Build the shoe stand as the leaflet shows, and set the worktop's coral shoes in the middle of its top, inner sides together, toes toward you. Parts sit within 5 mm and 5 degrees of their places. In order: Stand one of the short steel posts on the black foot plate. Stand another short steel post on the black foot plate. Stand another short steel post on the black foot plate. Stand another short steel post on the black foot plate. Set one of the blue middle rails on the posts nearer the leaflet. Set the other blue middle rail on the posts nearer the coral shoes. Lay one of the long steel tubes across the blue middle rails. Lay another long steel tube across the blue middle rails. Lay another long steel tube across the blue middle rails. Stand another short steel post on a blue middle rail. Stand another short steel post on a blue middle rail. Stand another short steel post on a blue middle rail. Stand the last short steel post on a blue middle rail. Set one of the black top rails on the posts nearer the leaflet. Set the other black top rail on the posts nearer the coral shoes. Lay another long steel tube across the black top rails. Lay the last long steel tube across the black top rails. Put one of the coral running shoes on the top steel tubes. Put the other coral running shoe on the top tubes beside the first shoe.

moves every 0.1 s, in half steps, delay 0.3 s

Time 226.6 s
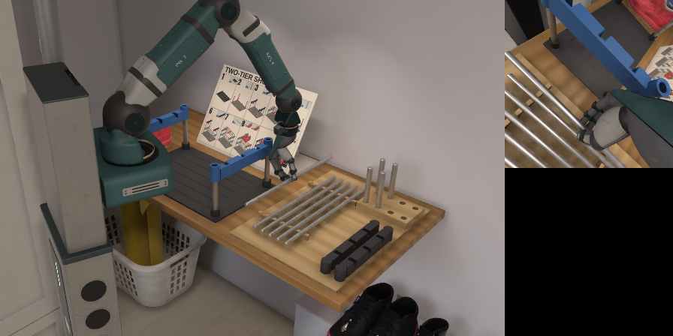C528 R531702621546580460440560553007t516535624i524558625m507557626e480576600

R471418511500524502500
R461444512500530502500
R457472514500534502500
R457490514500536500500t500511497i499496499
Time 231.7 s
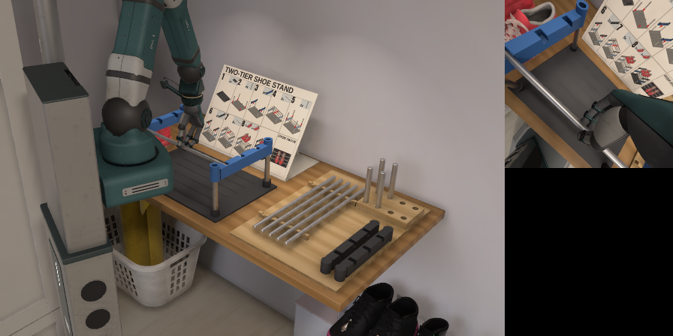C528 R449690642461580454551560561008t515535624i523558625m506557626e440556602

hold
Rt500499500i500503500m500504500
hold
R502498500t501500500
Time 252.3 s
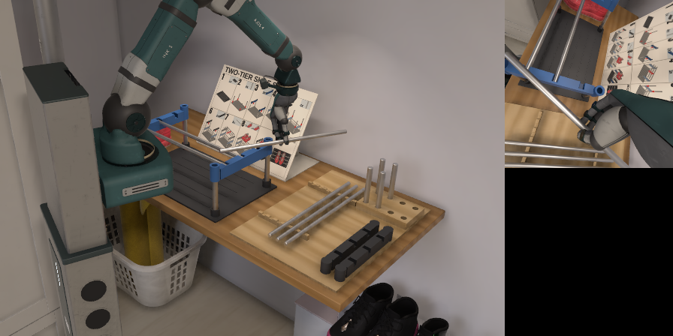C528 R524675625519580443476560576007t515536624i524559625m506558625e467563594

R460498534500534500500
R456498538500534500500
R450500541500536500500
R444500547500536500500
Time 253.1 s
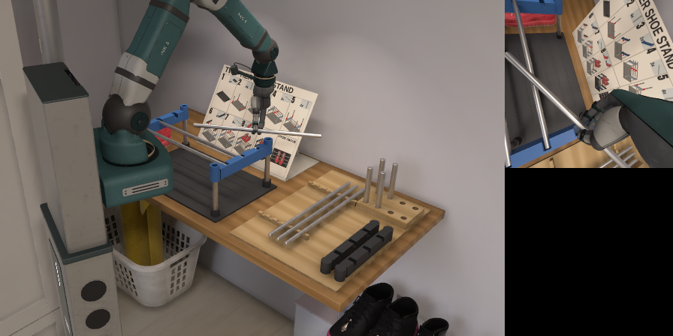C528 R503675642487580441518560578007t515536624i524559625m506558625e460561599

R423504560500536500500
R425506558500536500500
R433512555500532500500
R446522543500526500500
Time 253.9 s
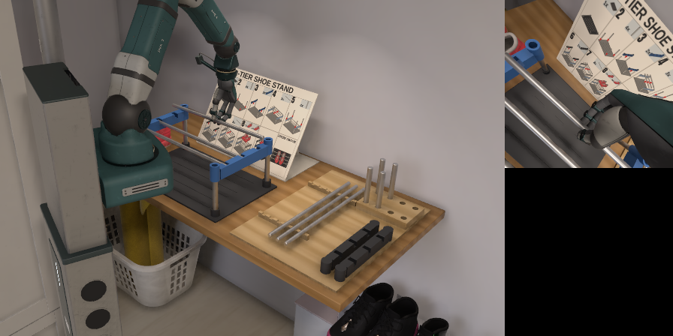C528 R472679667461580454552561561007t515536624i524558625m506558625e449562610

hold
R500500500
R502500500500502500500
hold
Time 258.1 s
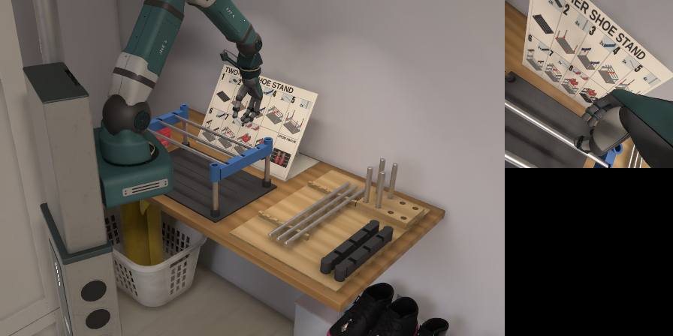C528 R495674661459586469566551555030t515524625i524570625m506570626e455561604

R598502459509516488500
R600502459509514488500
R600502459507514488500
R598502459507514486500
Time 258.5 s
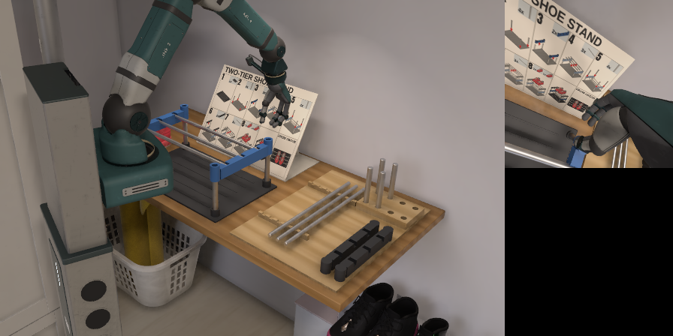C528 R517674653462590480576543549030t515524625i524570625m506570626e462562600

R598502459507512486500
R598500459507510486500
R600500459505510486500
R600502459505510486500
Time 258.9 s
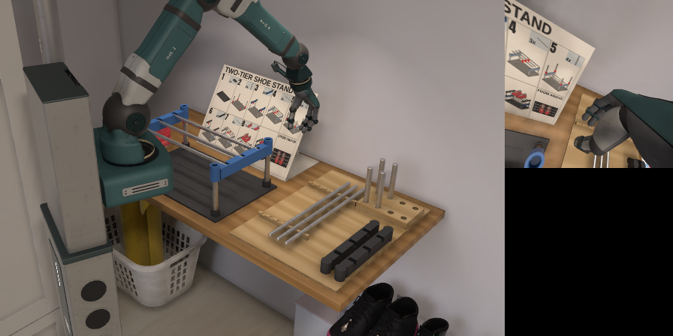C528 R539674646469594489584533542030t515524625i524570625m506570626e470565596

R598502461505510484500
R598502461505510484500
R596502461503508486500
R598502461503506486500
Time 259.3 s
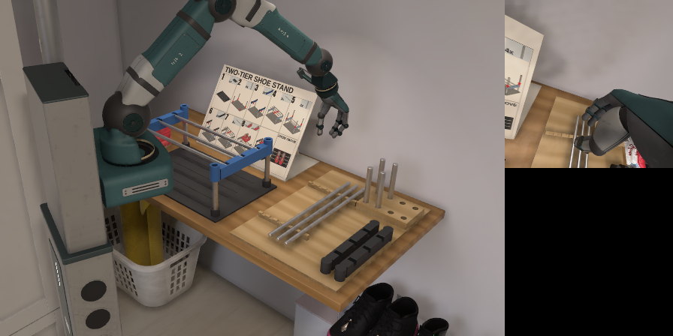C528 R560674637477597495590523536030t515524625i524570625m506570626e478571594

R598502461503506484500
R596502461503506484500
R596502461503506484500
R590512465503506486500
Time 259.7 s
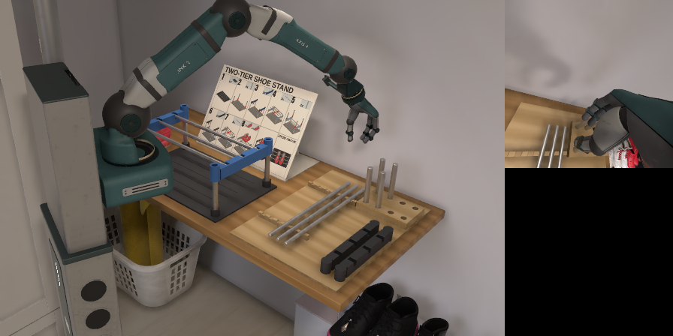C528 R582675629487599498594513531030t515524625i524570625m506570626e488578591

R574530472501504488500
R551540481501502490500
R524540491
R506528498
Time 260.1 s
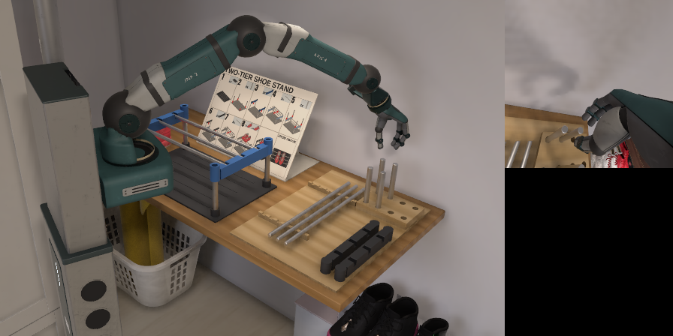C528 R602677621496600500596504527030t515524625i524570625m506570626e497590588

R500514500
hold
R500500500
hold
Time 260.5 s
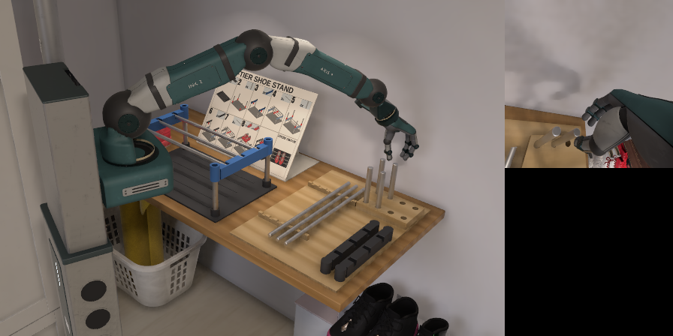C528 R607684620500600500597500526030t515524625i524570625m506570626e501598588

hold
R500514500
R500530500
R502538500
R500538500
R500534500
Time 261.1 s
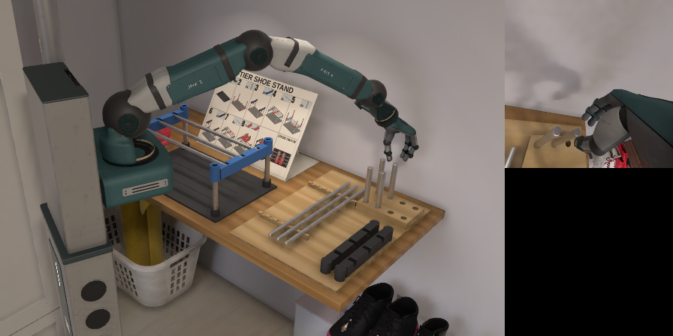C528 R607685620500600500597500526030t515524625i524570625m506570626e502599588

R500528500
R500516500
hold
hold
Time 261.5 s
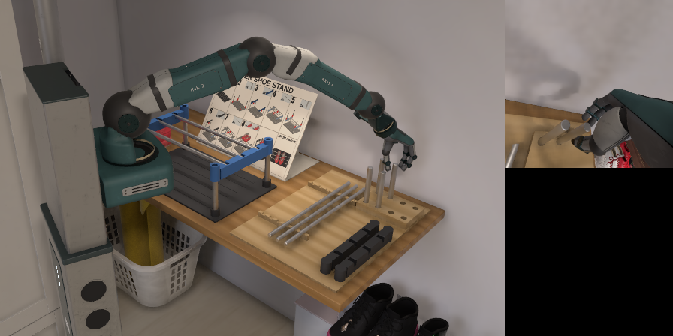C528 R607693620500600500597500526030t515524625i524570625m506570626e503603588

hold
Rt500507500i500495500m500494500
hold
Rt500506500i500495500m500494500
Rt500505500i500495500m500494500
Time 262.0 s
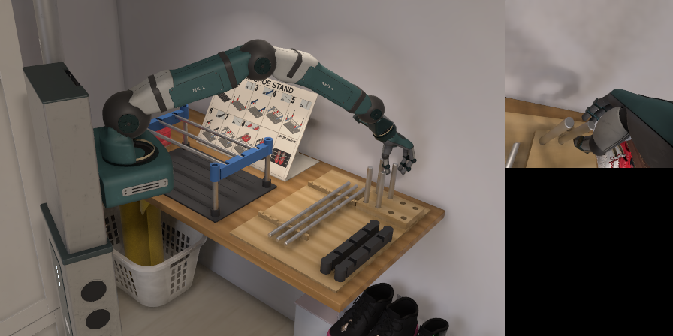C528 R607695620500600500597500526030t515524625i524570625m506570626e504604588

Rt500505500i500495500m500494500
Rt500505500i500495500m500494500
Rt500505500i500495500m500494500
Rt500502499i500499500m500499499
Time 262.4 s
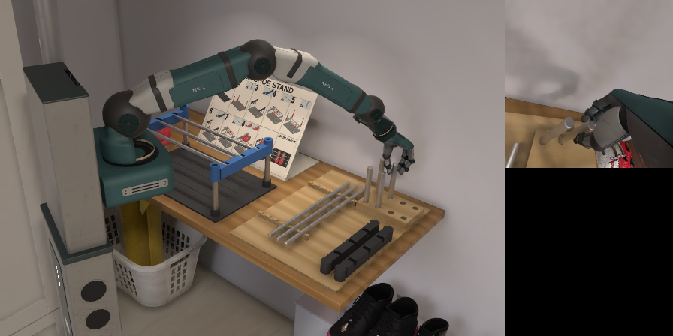C528 R607695620500600500597500526016t515532625i524563625m506562626e504604588

Rt501509497i499496499m500496498
Rt502517494i498493497m500493496
Rt502522491i498490496m500490495
Rt502521492i498490496
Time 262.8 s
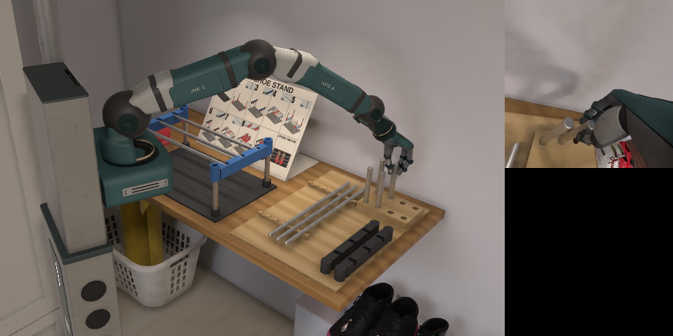C528 R607695620500600500597500526009t515534625i524560626m506557626e504604588

R500488500i498489496m499490495
R500466500
R500440500
R500418500
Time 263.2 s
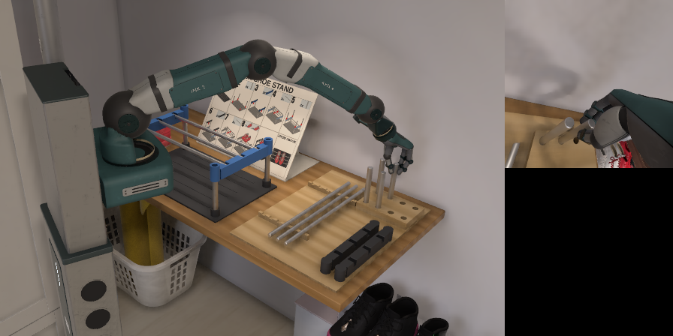C528 R607695620500600500597500526007t515537624i524559625m507557625e504604588

R498406500
R496400500
R488400501
R474402505500498500500
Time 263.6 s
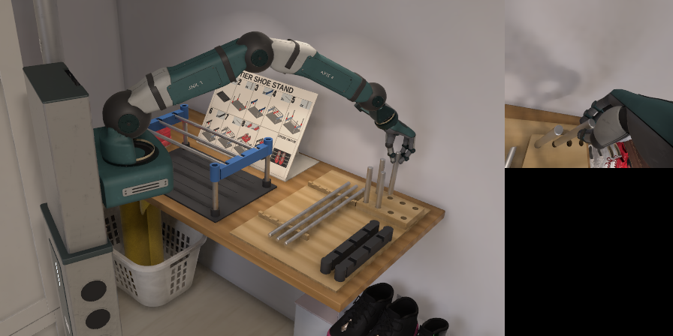C528 R607684620500600500597500526006t515537624i524559625m506555625e501598588

R453412510500496500500
R431426512500496500500
R413446516500494500500
R401468519500492500500
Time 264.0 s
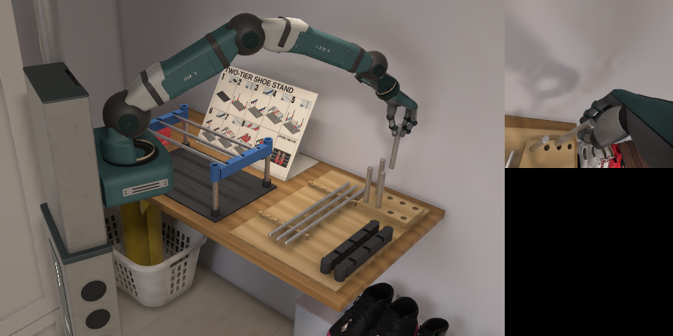C528 R604662620500600500596500527006t515537624i524559625m506555625e495586586

R395482521500492500500
R393490523500490502500
R391492520500490502500
R393492521500490502500i497488496m500493497
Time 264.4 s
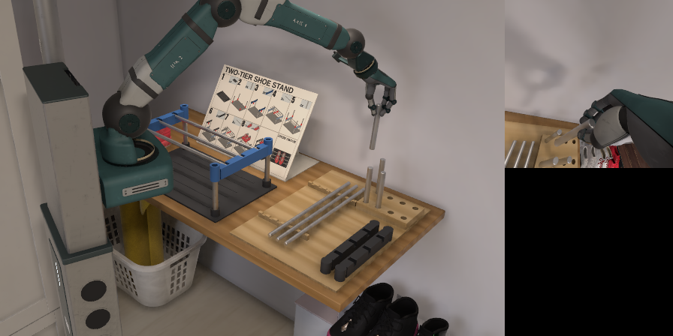C528 R587650623502600500595498531005t515537624i524559625m506555625e480569585

R393492523500488502500
R393492525500488500500
R392494529500486500500
R394494533500484502500
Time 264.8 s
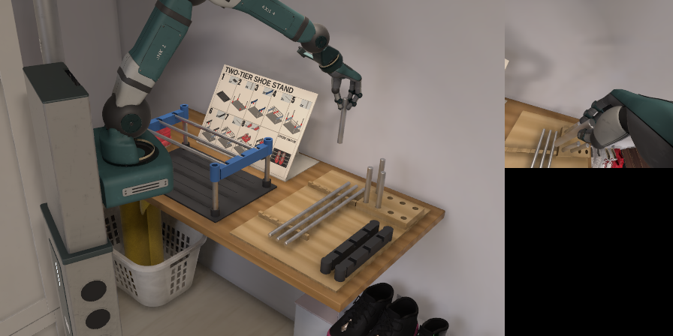C528 R564648627502600501593498538006t515537624i524560626m506555625e463558582

R396494539500484502500
R398496545500482502500
R399498551500478500500
R401498557502476500500
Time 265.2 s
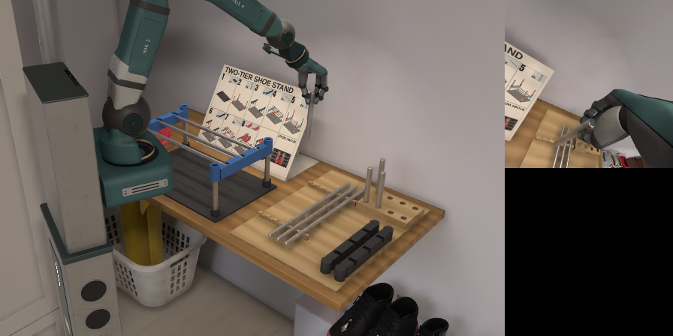C528 R541646633503600501588497547006t515537624i524560626m506555625e448551579

R405498563502476502500
R406500569500476502500
R410502573502474502500
R412504576502474500500
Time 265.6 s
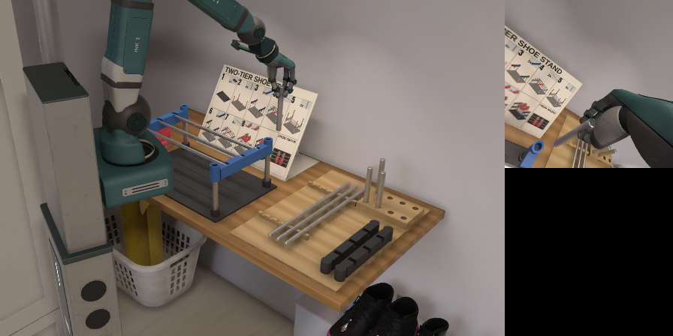C528 R519645642503600502580496560006t515537624i524560626m506555625e436548575

R412502578502472500500
R412502580502472500500
R412502582502474502500
R412502580502474502500
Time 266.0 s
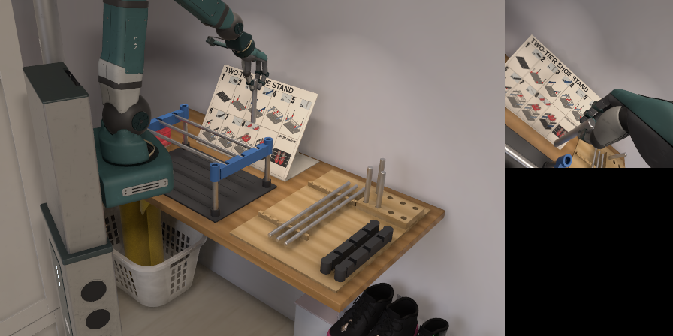C528 R501645656503600503567496574006t515537624i524560626m506555625e433548575

R412502578502474500500
R410502577502474500500
R410504577502476502500
R412502580502476502500
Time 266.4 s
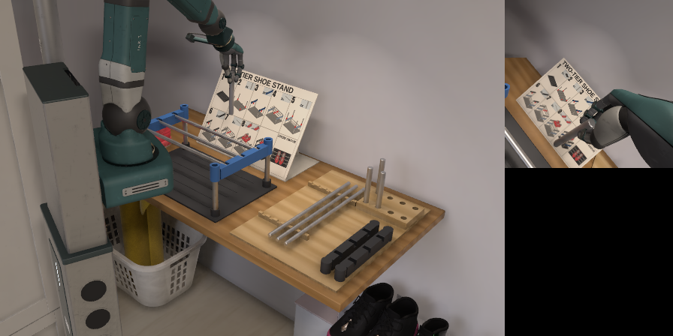C528 R483646672502600504551496586006t515537624i524560626m506555625e433548578

R412502578502476500500t501519493i497487495
R410504575502478500500
R414506572502480502500
R423510566502482502500
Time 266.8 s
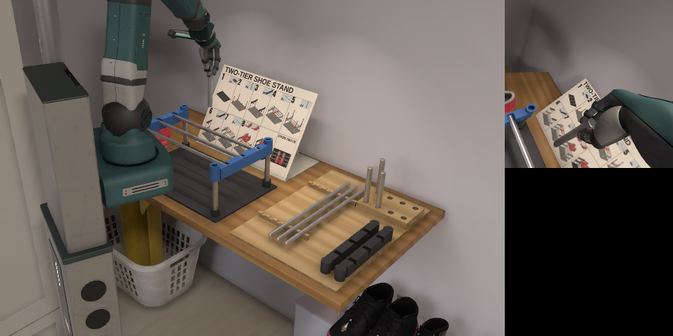C528 R466646688501600504534495594006t515537624i524560626m506556625e433550586

R439516551502486500500
R460524532502492500500
R479522515
R490512505t501516494i498488495m500494497
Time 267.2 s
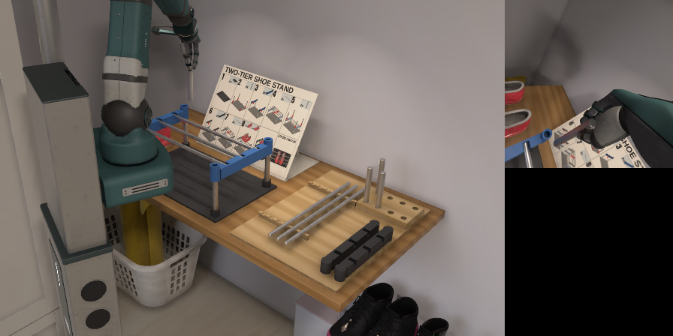C528 R449647703500600505520495598006t515537624i523560626m506556625e432553596

R494504502502500500500t501513496i499489496m500496498
R498500500
hold
Ri497491496
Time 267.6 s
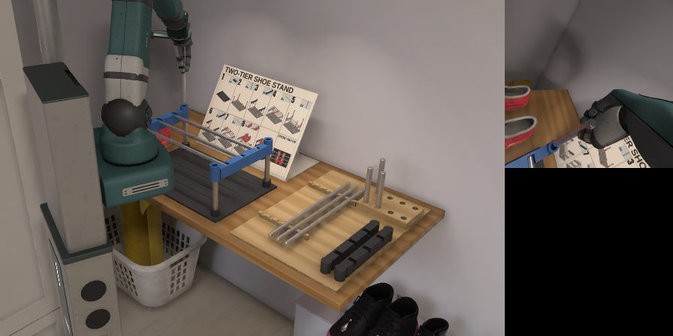C528 R444651707500600506516495599006t515537624i523560626m506556625e431554601

hold
hold
R500502496
R502504494
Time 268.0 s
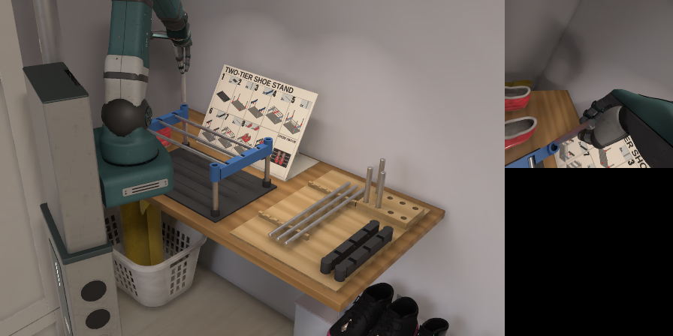C528 R444651707500600506516494599006t514536624i525559625m506556625e431554601

R504504492
R504504492500502500500
hold
hold
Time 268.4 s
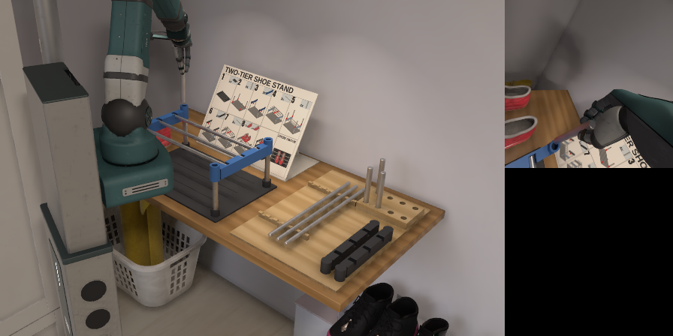C528 R444652707500600506516494598006t514536624i524559625m506556625e431554600

R500500500
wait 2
R498498502496496498500
R496498504494490494500
R496500504494488494500
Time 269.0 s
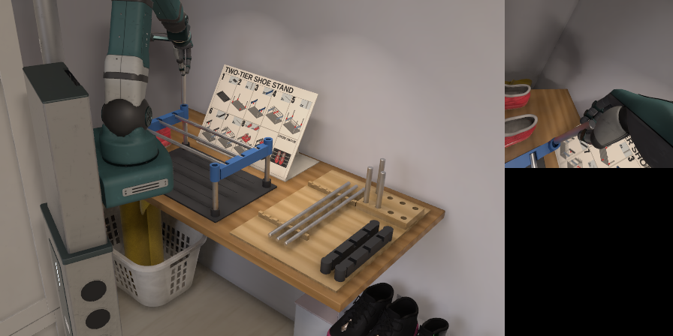C528 R444652706500600506517494598006t514536624i524559625m506556625e431554600

R496500504494490494500
R498504504496494496500t503514495i498490497
R500508502
R500510500
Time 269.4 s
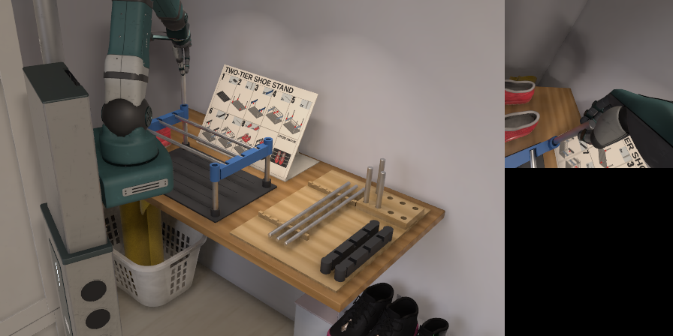C528 R444652707504600502510497599006t514536624i524559625m506556625e431555601

R500512498
R500516498
R500520500
R500522500
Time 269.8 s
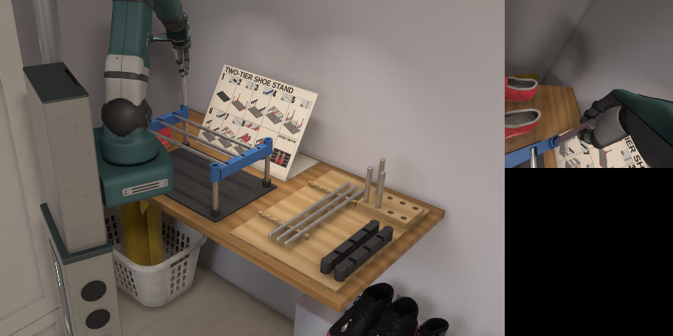C528 R443654707505600501508498600006t515537624i524560625m506556625e431555603

R500520500
R500512500
hold
hold
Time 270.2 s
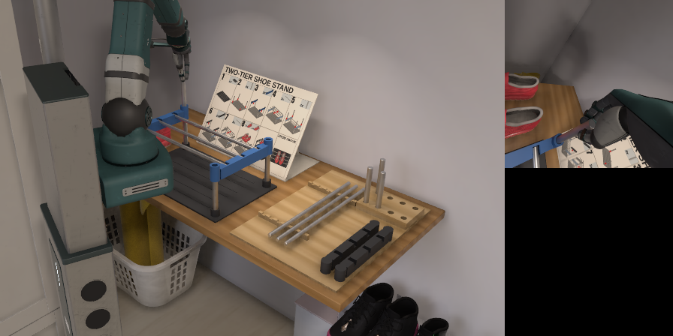C528 R443659707505600501508498600006t515537624i524560625m506556625e432556605

Rt502510497i499492498m500497499
Rt501504499i500497499m500499499
Rt500499500i500501500m500501500
Rt500497500i499503500m500503500
Rt500495500i500505500m500505500
Rt500488500i500511500m500514500
Rt500490500i500509500m500511500
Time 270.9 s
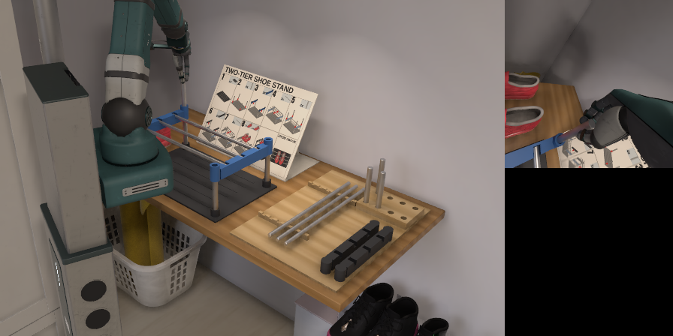C528 R443659707505600501508498600008t515536624i525560626m506557625e432557605

Rt500494500i499503500m500507500
Rm500501500
Rt501500500
R500496498
